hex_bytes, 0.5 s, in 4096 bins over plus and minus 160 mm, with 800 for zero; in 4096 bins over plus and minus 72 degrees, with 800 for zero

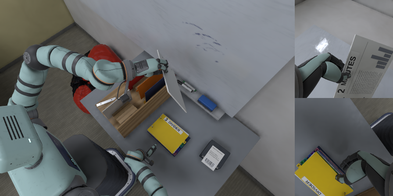R -36 1047 209, 65 34 68, -24 94 -25, 22, tips 12 22 104, 18 57 105, 4 56 105. L 18 500 356, 57 75 34, -77 63 -11, 0, tips 14 -32 104, 19 -44 105, 4 -44 106. Base. Camera 1872, -7 89 45, 100 8 0

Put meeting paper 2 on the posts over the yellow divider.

80C6AE8248F382F7F8B96800800800800800800800800800800800800800800800FFF800800800800800800800800800800800800
